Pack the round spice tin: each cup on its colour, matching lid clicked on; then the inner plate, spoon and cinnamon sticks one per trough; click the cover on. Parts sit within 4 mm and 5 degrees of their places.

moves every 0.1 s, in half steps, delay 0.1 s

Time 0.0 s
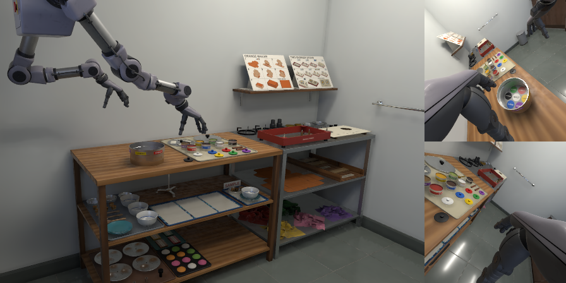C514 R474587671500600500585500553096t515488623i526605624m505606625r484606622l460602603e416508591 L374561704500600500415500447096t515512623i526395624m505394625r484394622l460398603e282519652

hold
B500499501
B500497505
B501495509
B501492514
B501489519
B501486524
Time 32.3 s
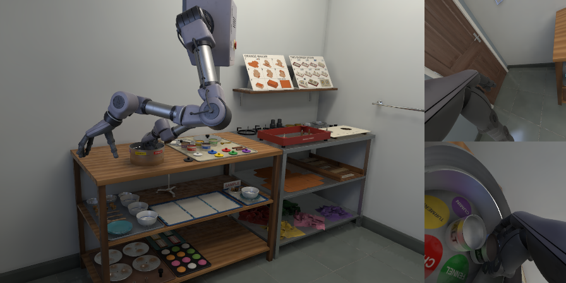C514 R413631738509588547406492533037t514510624i523580626m505545563r488543556l472540551e501554690 L397584558500600500599500485096t515512623i526395624m505394625r484394622l460398603e501542538

hold
Rt500498500i500502500
hold
R500498500i500503500m500500501r500500501l500500501
R500494500t500501500m500499505r500499505l500499504
R500476500m500500506r500497506l501498505
R502454501497506501500t501501500m500500506r500498507l501498506
R504434505494518503500m500500506r500499505
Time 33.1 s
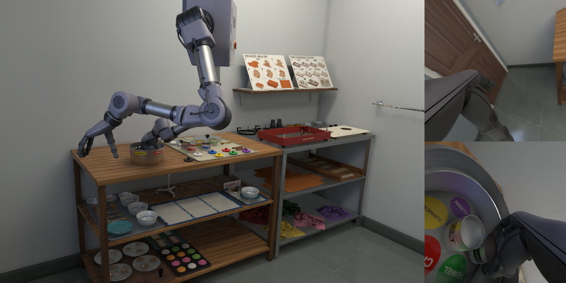C514 R413628738509588547406492533040t514509624i524584626m505544567r488541560l473539554e502554690 L397584558500600500599500485096t515512623i526395624m505394625r484394622l460398603e501542538

R510428510491528504500t500498500i500503500m500499505l500500503
R530438520489534503500t500496500i500504500r500500502
R551458531486536504500l500500501
R566478542488536505500
R573496546490536506500
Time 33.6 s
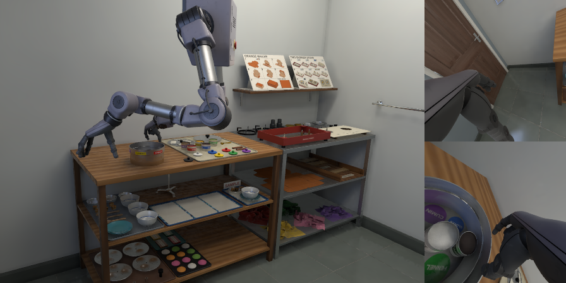C514 R419613742516592535417493556044t515506624i524587626m505543574r489540566l473538559e509553690 L397584558500600500599500485096t515512623i526395624m505394625r484394622l460398603e501542537

R574506544489538507500
R574508544491536508500
R573508546491536508500
R573508546491536508500
R573508546492536509500
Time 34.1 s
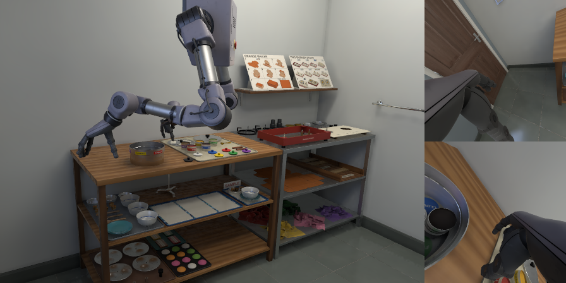C514 R439614753518596519442495581045t515505624i524587626m505543574r489540566l473538559e522549703 L397584558500600500599500485096t515512623i526395624m505394625r484394622l460398603e501542537

R572506543494536510500
R575506543493536512500
R574508544495536513500
R574508544496536511500
R575508543496536511500
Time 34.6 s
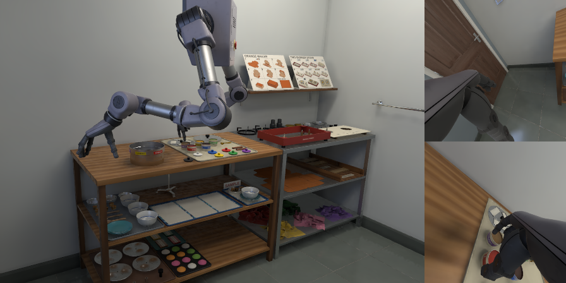C514 R459616765511599507473496596045t515505624i524587626m505543574r489540566l473538559e534539717 L397584558500600500599500485096t515512623i526395624m505394625r484394622l460398603e501542537

R575508543498536512500
R573508542498536512500
R575508543499536513500
R573510542499534513500
R568518539500534512500
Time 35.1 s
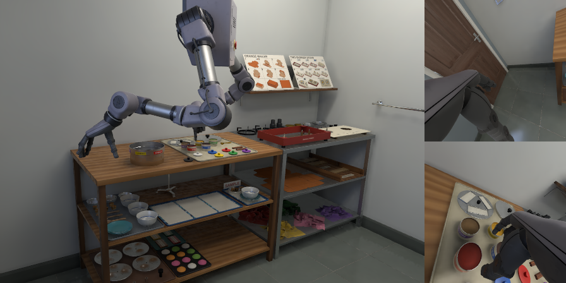C514 R479618777501600502507498600045t515505624i524587626m505543574r489540566l473538559e543527728 L397584558500600500599500485096t515512623i526395624m505394625r484394622l460398603e501542537

R559526534500532512500
R544532523501526510500
R532532516502520508500
R517522507502512504500
hold
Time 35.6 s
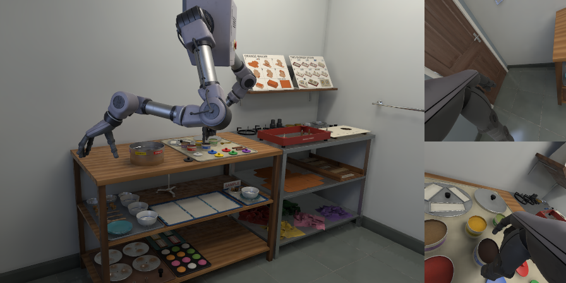C514 R493625785491600504533499594045t515505624i524587626m505543574r489540566l473538559e545525730 L397584558500600500599500485096t515512623i526395624m505394625r484394622l460398603e501542538

hold
hold
hold
R499510502
R499522502499500502500t500501500i500499500
R498526499t500505500i500496500
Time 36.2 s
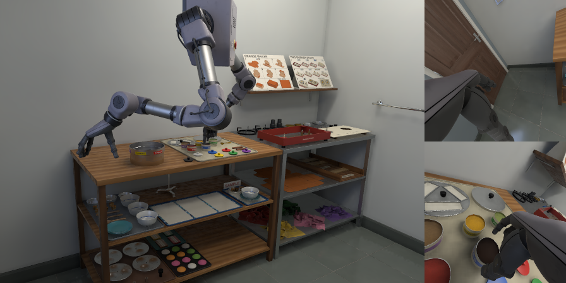C514 R494627785491599505535499594045t515505624i524587626m505543574r489540566l473538559e544526729 L397584558500600500599500485096t515512623i526395624m505394625r484394622l460398603e501542538

R500520500t500508500i499492500
R500510500t500510500i499490500
Rt500502500i500498500
Rt501505500i500495499m500500498r500500498l500500498
Rt501511499i499489498m500500497r500500497
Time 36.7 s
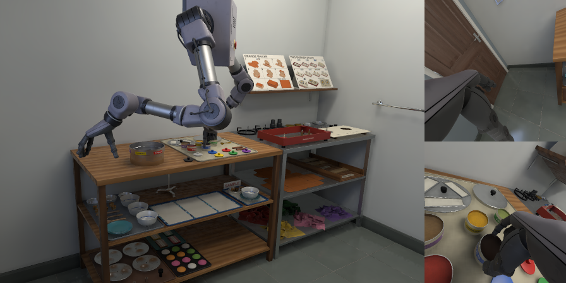C514 R493631785490599504535499594036t515512624i524581626m505543574r489540566l473538559e542530727 L397584558500600500599500485096t515512623i526395624m505394625r484394622l460398603e501542538

R500498500t501513499i499488498m500500497r500500497l500500497
R498476499t501515498i499485498m500500497r500500497
R491452495500502500500t501516498m500500497r500500497l500500498
R469436485500504500500m500500497r500500497l500500498
R443432470500506500500m500500497r500500497l500500498
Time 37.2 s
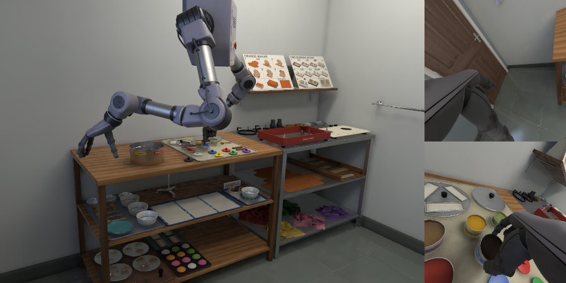C514 R492624784490599504536499593033t514514624i523580625m505544569r489540561l473538555e544526729 L397584558500600500599500485096t515512623i526395624m505394625r484394622l460398603e501542538

R424452456500506500500
R410470449500506500500t504514498m500500497r500501498l500501498
R403480445498506499500
R404482446498506499500
R404482446500506500500t502515498m500501498r500501499l500501498
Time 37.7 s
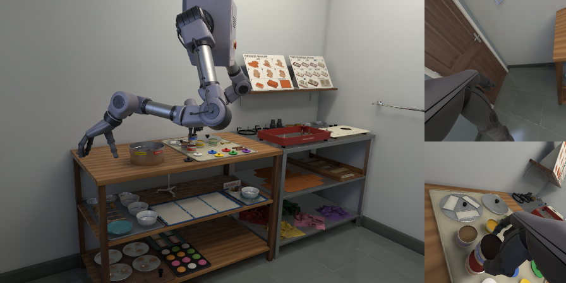C514 R470613772491599505541499591033t515513624i523580625m505544565r488541557l473539553e538533726 L397584558500600500599500485096t515512623i526395624m505394625r484394622l460398603e501542538

R403482445500506500500
R403482445500506500500
R406482447500506500500r500501499l500501500
R406482447500506500500
R408482448502506501500
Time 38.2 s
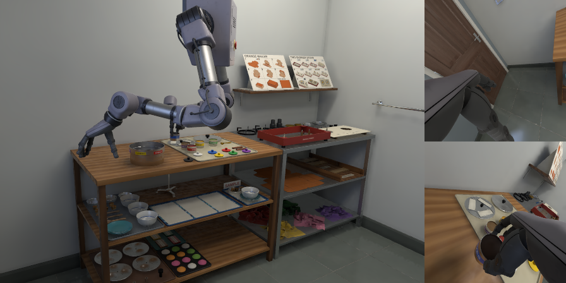C514 R444608757491599505546499589034t514514624i523580625m505545563r488542556l472540551e516549708 L397584558500600500599500485096t515512623i526395624m505394625r484394622l460398603e501542538

R406482447500506500500
R406482447500506500500
R403482447499506502500
R404484446499506502500
R410490449
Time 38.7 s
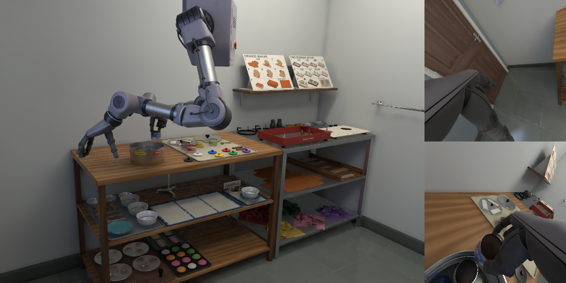C514 R418603742491599506551500586034t514514624i523580625m505545563r488543556l472540551e489554692 L397584558500600500599500485096t515512623i526395624m505394625r484394622l460398603e501542538

R417498452500504500500
R436512463500504500500
R458524476501504503500
R481520489
R495506497
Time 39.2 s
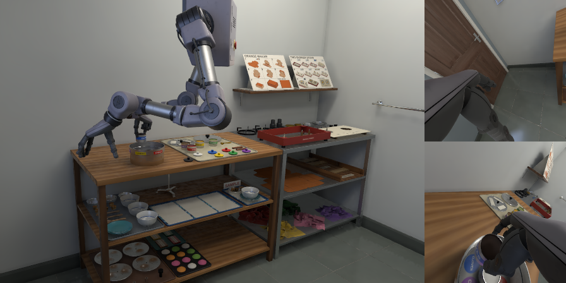C514 R401606732491599506555499584034t514514624i523580625m505545563r488543556l472540551e469550684 L397584558500600500599500485096t515512623i526395624m505394625r484394622l460398603e501542538

hold
hold
R498526499499500497500
R497550498498500496500
R498552499
